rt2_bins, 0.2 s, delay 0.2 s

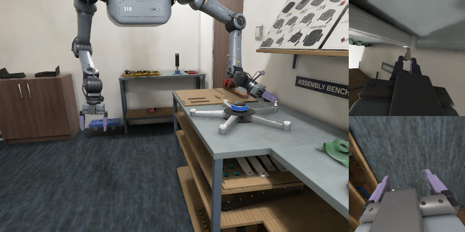R 172 -295 -11, 4 -11 -99, -21 -97 10, 94. L 320 635 70, 68 56 -47, -64 77 -1, 22. Base. Camera 1268 -228 363, -91 29 -30, 31 95 -3

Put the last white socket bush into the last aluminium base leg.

0 128 128 128 128 128 128 0 127 128 127 128 128 128 255 128 128 128
